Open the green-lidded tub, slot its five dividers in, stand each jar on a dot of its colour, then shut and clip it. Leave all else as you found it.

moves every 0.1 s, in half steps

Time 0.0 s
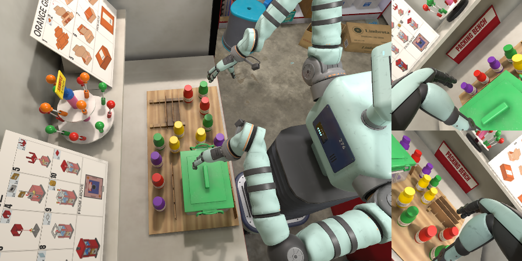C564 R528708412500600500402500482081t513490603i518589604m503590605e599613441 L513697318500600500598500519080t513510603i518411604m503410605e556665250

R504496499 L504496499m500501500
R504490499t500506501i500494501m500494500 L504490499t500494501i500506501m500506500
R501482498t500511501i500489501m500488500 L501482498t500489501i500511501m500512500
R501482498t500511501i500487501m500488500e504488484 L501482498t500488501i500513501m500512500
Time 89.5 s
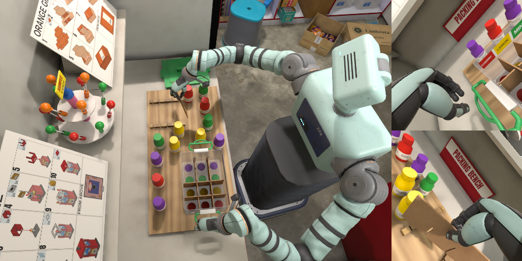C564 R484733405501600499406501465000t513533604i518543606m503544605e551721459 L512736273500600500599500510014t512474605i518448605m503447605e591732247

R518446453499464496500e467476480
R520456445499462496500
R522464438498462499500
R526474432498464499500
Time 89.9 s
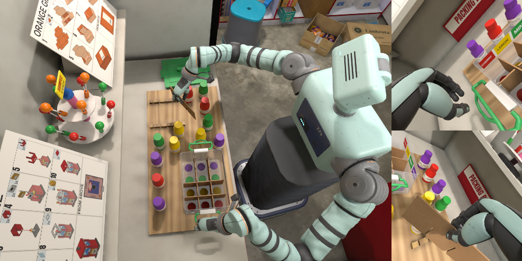C564 R488721392503600499422502437000t513533604i518543606m503544605e544716454 L511736273500600500599499510014t512474605i518448605m503447605e591732247

R529484425498464499500e469502457
R528490421497464497500e469508449
R529494419497464497500e470506446
R530496417498464499500e473506443
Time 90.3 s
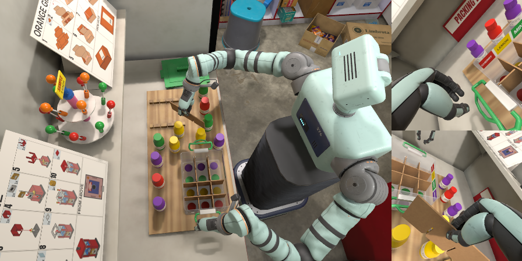C564 R494719375505600499443502418000t513533604i518543606m503544605e538716444 L511736273500600500599500510014t512474605i518448605m503447605e591732247

R532496416498464499500e474506439
R533496418498464499500e475506434
R531498418498464499500e478504431
R529498419497464497500e482502428
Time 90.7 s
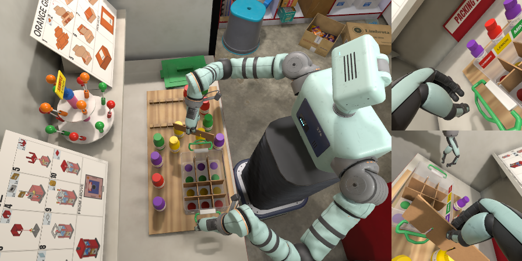C564 R501719356507600500468502405000t513533604i518543606m503544605e532717430 L512736273500600500599500510014t512474605i518448605m503447605e591732247

R529498419498464499500
R531502418498462499500
R530506423498464499500
R528512430498464499500
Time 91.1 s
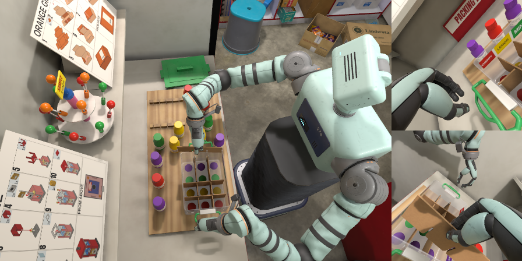C564 R506720340508600501493501400000t513533604i518543606m503544605e529716415 L512736272500600500599500510014t512474605i518448605m503447605e591732247

R521510450498472499500e503508443
R510504478
R503498497498498501500
hold
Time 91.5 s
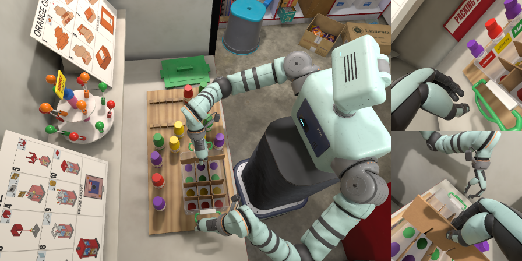C564 R509722330509600501509500400000t513533604i518543606m503544605e529717407 L512736272500600501599500510014t512474605i518448605m503447605e591732247

hold
hold
hold
R501498504
hold
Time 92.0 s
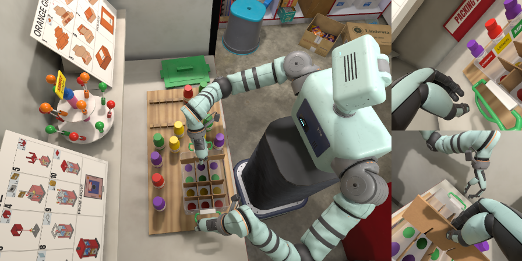C564 R509722331509600501509500400000t513533604i518543606m503544605e529717408 L512736272500600501599500510014t512474605i518448605m503447605e591732247

hold
hold
R503502503489506497500
R504508505479510493500
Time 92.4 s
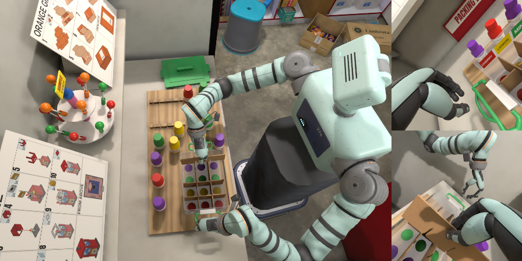C564 R509722331510599497507496400000t513533604i518543606m503544605e530719408 L512736272500600501599500510014t512474605i518448605m503447605e591732247

R504516505486506496500
R501520504
R498518501
R498512499499500504500
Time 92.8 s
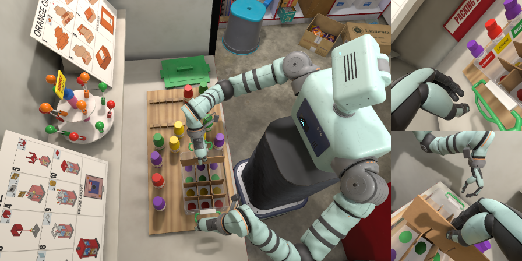C564 R509727331512599491505490401000t513533604i518543606m503544605e533725410 L512736272500600500599500510014t512474605i518448605m503447605e591732247

R502512501499500511500
R509516504499500513500
R509522504499500511500
R507528502
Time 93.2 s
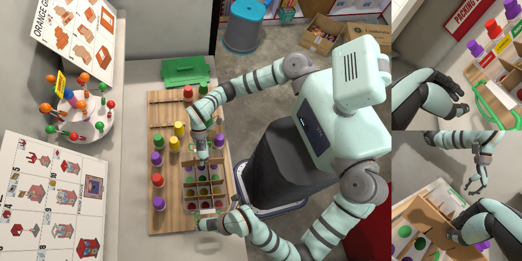C564 R510731331504599490505490401000t513533604i518543606m503544605e536729411 L512736272500600501599500510014t512474605i518448605m503447605e591732247

R504532501
R502532501e517524493
R502518501
hold
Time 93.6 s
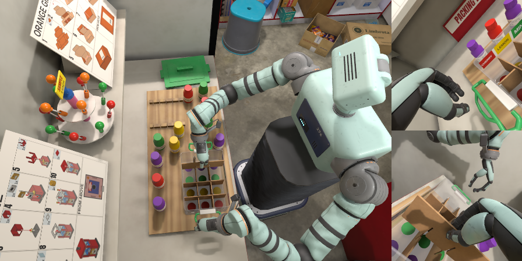C564 R510738331504599490506490401000t513533604i518543606m503544605e539734410 L512736272500600501599500510014t512474605i518448605m503447605e591732247

hold
hold
R502498501501498502500t503513496i499492497
R504502499
R504506499
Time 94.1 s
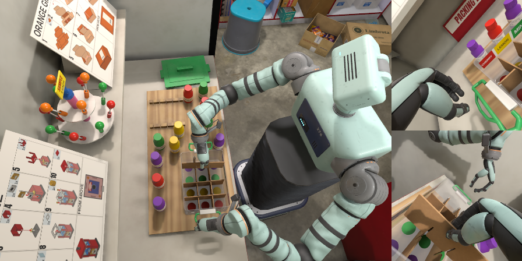C564 R510738331503599490507490401000t513533604i517544606m503544605e539734410 L512736272500600501599500510014t512474605i518448605m503447605e591732247

R502510501
R501512502t501512495i500490496
R502512501
hold
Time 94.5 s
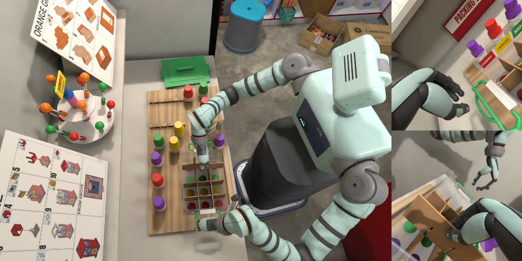C564 R510742331503599490507490401000t513533604i518544606m503544605e541736410 L512736272500600501599500510014t512474605i518448605m503447605e591732247

hold
hold
R501524502
R499548502498498499500
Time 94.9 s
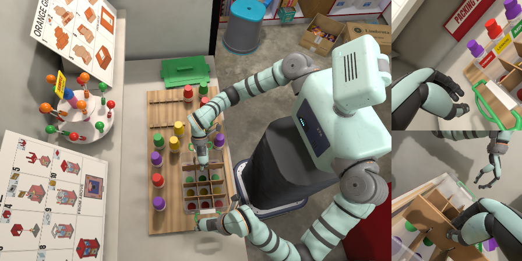C564 R510746331503599490507490401000t513533604i518543606m503544605e542737410 L512736272500600501599500510014t512474605i518448605m503447605e591732247

R501554502498496499500
R501552502500496500500e524526491
R501540502
R502526501
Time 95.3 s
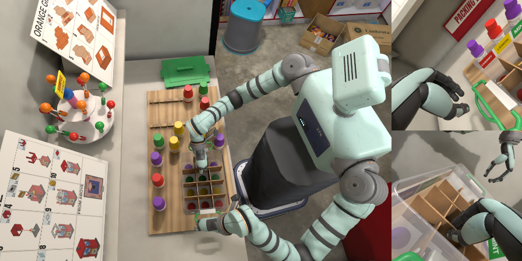C564 R510756331504599489509489401000t513533604i518543606m503544605e547742409 L512736272500600501599499510014t512474605i518448605m503447605e591732247

R502512501
hold
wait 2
Rt501506498i499496498m500498499
R502498501500498500500t500499500i500499500m500499500
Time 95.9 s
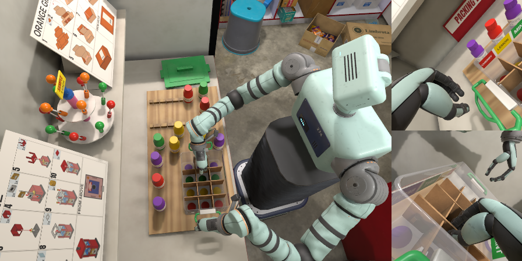C564 R510757331504599489509489401000t513533604i518544606m503544605e548743409 L512736272500600501599500510014t512474605i518448605m503447605e591732247

Ri500501500m500501500
Rt500499500i500501500m500502500
Rt500498500i500504501m500503500
R501492502501502502500t500498500i500505500m500503500
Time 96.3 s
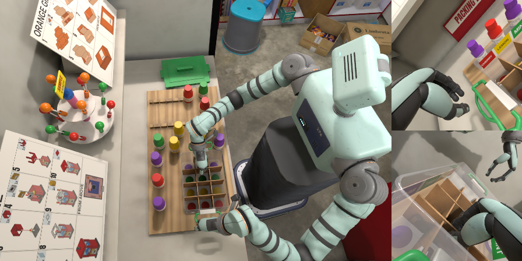C564 R510757331504599489510489401003t513530605i518544606m503546605e547743409 L512736272500600501599500510014t512474605i518448605m503447605e591732247

R502456501502506508500t500492500i500513500m500509500
R502418501504508513500t500487500i500515499m500513500
R495408504503510518500t500483500i500517499m500516500e467462501
R481414505504514522500t500485500i500516499m500515500e468462497
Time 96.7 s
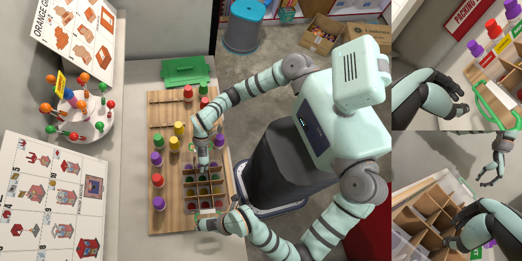C564 R509746331496600491506492401023t513521605i518556606m503557605e542738411 L512736272500600501599500510014t512474605i518448605m503447605e591732247

R453442511507514523500t500491500e474468495
R428474518507514523500
R414490520507516523500
R412496521505516526500
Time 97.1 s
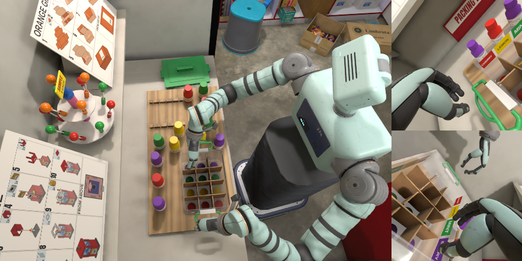C564 R496736334479598497496496400047t512510605i518569606m503569605e537731410 L512736272500600501599500510014t512474605i518448605m503447605e591732247

R412500521505514526500
R412500521507514525500
R412498521508516527500
R414504518506516527500
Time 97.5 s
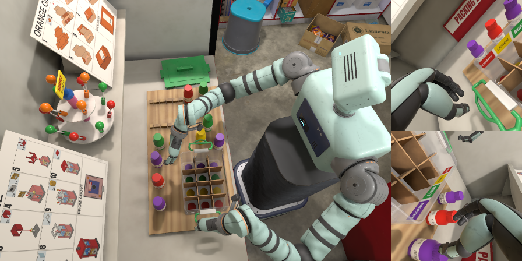C564 R476736338461592506484500401047t512510605i518569606m503569605e535728408 L512736272500600500599500510014t512474605i518448605m503447605e591732247

R430528516506516527500
R448546513505514526500
R473532508504508515500
R495510504
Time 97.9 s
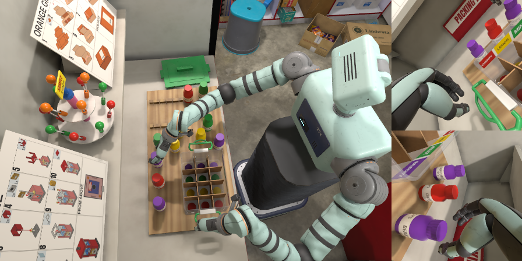C564 R460743342446583515473500404047t512510605i518569606m503569605e536729408 L512736272500600501599499510014t512474605i518448605m503447605e591732247

hold
hold
hold
hold
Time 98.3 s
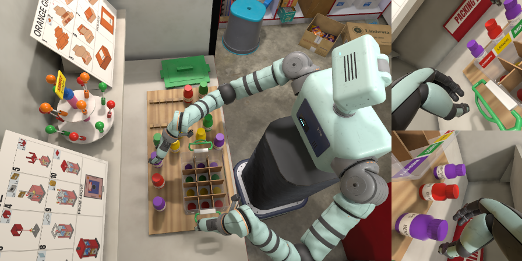C564 R460743342446583515473500404047t512510605i518569606m503569605e536729408 L512736272500600501599500510014t512474605i518448605m503447605e591732247

R504522501499500502500t500506500i500495500m500495500
R507542502
R507534502t500506500i500495500m500495500
R505520503t500505500i500494500m500494500
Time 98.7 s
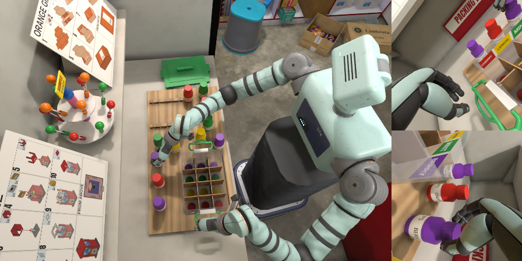C564 R461750342445582515473500404036t513515605i518564606m503564605e538732409 L512736272500600501599500510014t512474605i518448605m503447605e591732247

Rt500504500i500494500m500495500
R501500502t500504500i500494500m500497500
Rt500501500i500499500
Rt501506499i500497499m501498499
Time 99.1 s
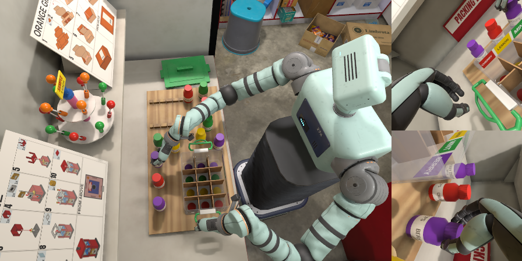C564 R461751342445582515473500404032t512516605i518560606m503561606e538733409 L512736272500600501599500510014t512474605i518448605m503447605e591732247

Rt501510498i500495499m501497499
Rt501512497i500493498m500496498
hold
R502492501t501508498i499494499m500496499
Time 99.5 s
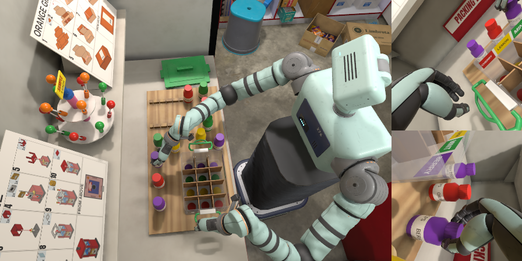C564 R461751342445582515473500404030t513518604i518560605m503561605e538733409 L512736272500600501599500510014t512474605i518448605m503447605e591732247

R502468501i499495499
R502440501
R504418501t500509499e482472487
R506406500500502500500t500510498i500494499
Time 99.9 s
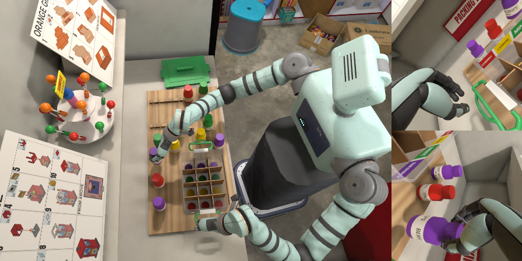C564 R461740342445582515473500404031t513517604i518560605m503561605e536729408 L511736272500600500599500510014t512474605i518448605m503447605e591732247

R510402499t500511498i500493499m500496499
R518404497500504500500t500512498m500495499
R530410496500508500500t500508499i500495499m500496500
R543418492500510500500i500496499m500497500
